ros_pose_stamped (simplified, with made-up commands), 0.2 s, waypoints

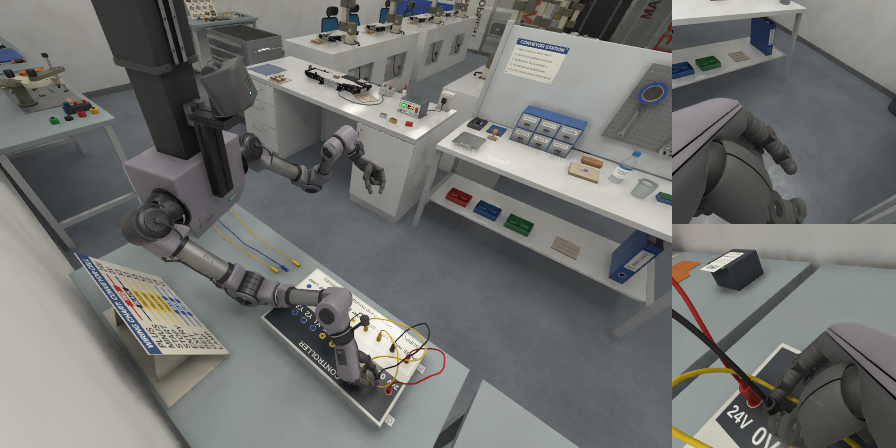R 714 -239 77, 70 22 -68, 12 -97 -19, 0, tips 13 37 124, 21 57 125, 5 45 63, -12 43 56, -28 40 51. L 522 324 267, 36 -59 -72, -71 -68 20, 11, tips 15 -28 124, 22 -65 126, 5 -44 74, -11 -40 66, -27 -37 60. Base. Camera 680 -587 936, -23 69 -68, 93 37 6
right_pose: {position: {x: 0.7145, y: -0.2390, z: 0.0773}, orientation: {x: -0.917, y: -0.018, z: -0.382, w: 0.113}}
right_gripper: {position: 0.0000}
right_thumb: {thumb_x: 0.0131, thumb_y: 0.0367, thumb_z: 0.1240}
right_index: {index_x: 0.0213, index_y: 0.0572, index_z: 0.1251}
right_middle: {middle_x: 0.0050, middle_y: 0.0448, middle_z: 0.0628}
right_ring: {ring_x: -0.0118, ring_y: 0.0432, ring_z: 0.0557}
right_little: {little_x: -0.0277, little_y: 0.0401, little_z: 0.0509}
left_pose: {position: {x: 0.5220, y: 0.3242, z: 0.2675}, orientation: {x: 0.867, y: -0.330, z: 0.295, w: 0.228}}
left_gripper: {position: 0.0115}
left_thumb: {thumb_x: 0.0151, thumb_y: -0.0278, thumb_z: 0.1243}
left_index: {index_x: 0.0220, index_y: -0.0650, index_z: 0.1260}
left_middle: {middle_x: 0.0050, middle_y: -0.0436, middle_z: 0.0744}
left_ring: {ring_x: -0.0113, ring_y: -0.0402, ring_z: 0.0662}
left_little: {little_x: -0.0270, little_y: -0.0374, little_z: 0.0596}
base: {forward: 0.0000, left: 0.0000, turn_left: 0.000}

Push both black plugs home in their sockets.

right_pose: {position: {x: 0.7127, y: -0.2386, z: 0.0704}, orientation: {x: -0.918, y: -0.019, z: -0.380, w: 0.112}}
right_thumb: {thumb_x: 0.0170, thumb_y: 0.0571, thumb_z: 0.1160}
right_index: {index_x: 0.0194, index_y: 0.0389, index_z: 0.1166}
right_middle: {middle_x: 0.0050, middle_y: 0.0448, middle_z: 0.0627}
right_ring: {ring_x: -0.0117, ring_y: 0.0433, ring_z: 0.0557}
right_little: {little_x: -0.0277, little_y: 0.0402, little_z: 0.0508}
left_pose: {position: {x: 0.5210, y: 0.3243, z: 0.2672}, orientation: {x: 0.867, y: -0.330, z: 0.295, w: 0.228}}
left_thumb: {thumb_x: 0.0150, thumb_y: -0.0275, thumb_z: 0.1241}
left_index: {index_x: 0.0222, index_y: -0.0658, index_z: 0.1257}
left_middle: {middle_x: 0.0050, middle_y: -0.0433, middle_z: 0.0743}
left_ring: {ring_x: -0.0115, ring_y: -0.0402, ring_z: 0.0663}
left_little: {little_x: -0.0272, little_y: -0.0374, little_z: 0.0590}
